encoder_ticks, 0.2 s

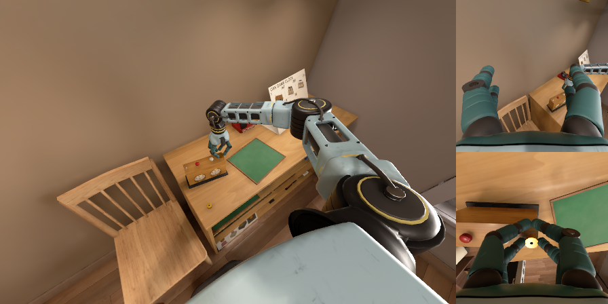R joints 80 46 -96 78 -94 76 -50, 543 -277 130, 0 0 -100, -12 -99 0, 0, tips 18 -8 129, 19 7 128, -19 16 131, -19 -18 131. L joints 25 55 21 141 -98 66 -75, 436 197 561, 79 -60 -14, -61 -79 -1, 112, tips 19 66 131, 19 -66 131, -19 -66 131, -19 66 131. Torso joints 776. Base. Head -33 48. Camera 119 -43 674, 55 -37 -75, -55 -83 0
2963,2569,958,2933,978,2914,1478,0,18,-8,129,19,7,128,-19,16,131,-19,-18,131,2330,2674,2282,3655,928,2799,1193,112,19,66,131,19,-66,131,-19,-66,131,-19,66,131,776,0,0,2048,1668,2599

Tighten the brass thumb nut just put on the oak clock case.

2954,2592,970,2947,972,2917,1862,0,18,-6,128,19,3,127,-19,3,126,-19,-5,126,2330,2674,2283,3655,927,2799,1193,112,19,66,131,19,-66,131,-19,-66,131,-19,66,131,776,0,0,2048,1668,2599
